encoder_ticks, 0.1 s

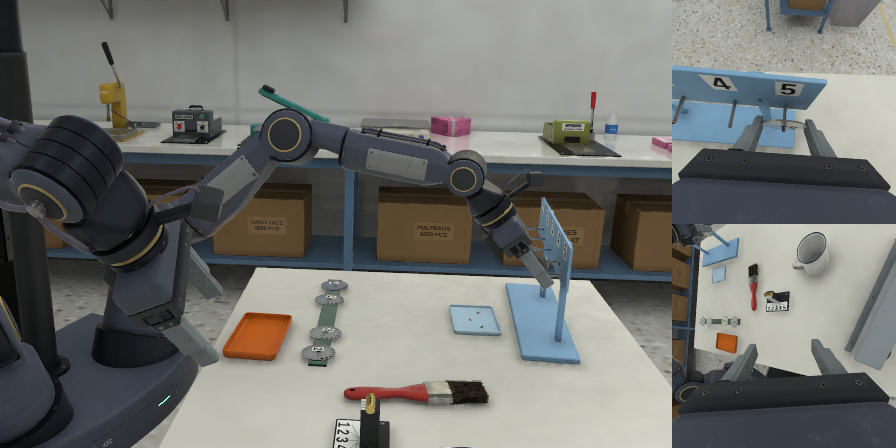R joints 34 12 32 78 9 80 152, 477 -238 267, 19 57 -80, 43 -78 -45, 78. L joints 6 44 -8 50 -20 42 8, 740 393 151, 62 16 -77, 26 -97 0, 59. Torso joints 397. Base. Camera 864 -800 566, -38 88 -28, 92 40 2
2432,2188,2416,2940,2154,2964,3775,78,2112,2550,1960,2622,1825,2529,2141,59,397,0,0,2048

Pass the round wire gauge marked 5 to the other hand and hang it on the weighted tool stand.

2432,2188,2416,2940,2155,2964,3775,78,2116,2566,1964,2596,1828,2538,2136,46,397,0,0,2048
